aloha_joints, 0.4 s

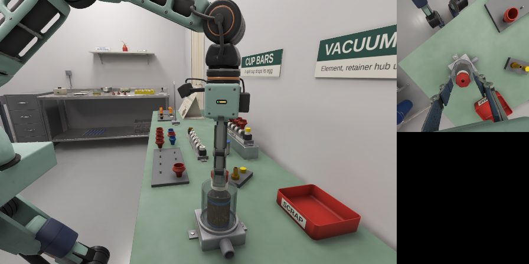R joints -14 40 -37 83 25 65 169, 583 -94 170, 0 0 -100, 27 96 0, 60. Torso joints 293. Camera 490 -461 366, 12 95 -29, 99 -12 0
[-0.252, 0.699, -0.651, 1.445, 0.442, 1.143, 2.946, 0.44, 0.293]

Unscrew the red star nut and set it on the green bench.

[-0.251, 0.700, -0.649, 1.449, 0.442, 1.138, 2.942, 0.18, 0.294]
